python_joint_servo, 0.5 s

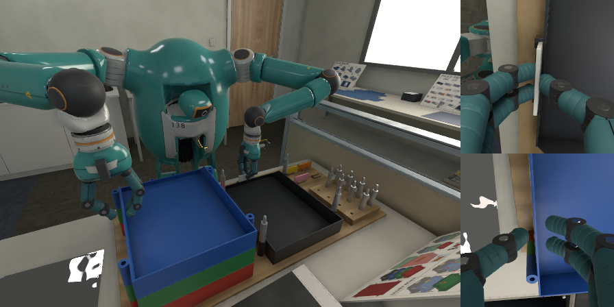R joints 91 63 -69 91 95 -88 -50, 525 -222 201, -1 6 -100, -13 99 6, 16, tips 0 -17 145, 12 16 147, -12 16 147. L joints 77 66 -86 137 -109 73 97, 275 178 50, -9 -2 -100, 99 12 -9, 0, tips 0 8 145, 12 -7 146, -12 -7 146. Torso joints 459. Base. Camera 929 -141 516, -83 32 -46, 35 94 2
right.servo_j([1.591, 1.107, -1.200, 1.591, 1.666, -1.529, -0.864])
right.gripper.move(0.016)
right.move_thumb(0.000, -0.017, 0.145)
right.move_index(0.012, 0.016, 0.147)
right.move_middle(-0.012, 0.016, 0.147)
left.servo_j([1.343, 1.159, -1.508, 2.387, -1.904, 1.274, 1.686])
left.gripper.move(0.000)
left.move_thumb(0.000, 0.008, 0.145)
left.move_index(0.012, -0.007, 0.146)
left.move_middle(-0.012, -0.007, 0.146)
torso.move(0.459)
base.move(0.000, 0.000, 0.000)

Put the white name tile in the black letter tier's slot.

right.gripper.move(0.015)
right.move_thumb(0.000, -0.017, 0.146)
left.servo_j([1.337, 1.145, -1.513, 2.381, -1.921, 1.280, 1.697])
left.move_thumb(0.000, 0.009, 0.145)
left.move_index(0.012, -0.006, 0.146)
left.move_middle(-0.012, -0.006, 0.146)
